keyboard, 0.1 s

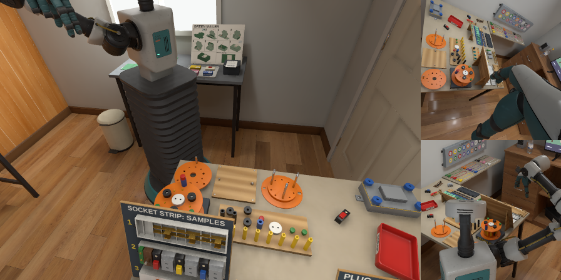R -355 118 576, 0 100 0, 70 0 -72, 96, tips 15 -12 123, 24 105 124, 6 106 125, -10 40 67, -21 39 60. Base. Camera 685, -2 65 76, 100 4 0

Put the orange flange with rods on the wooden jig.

B 15 23 -1.7
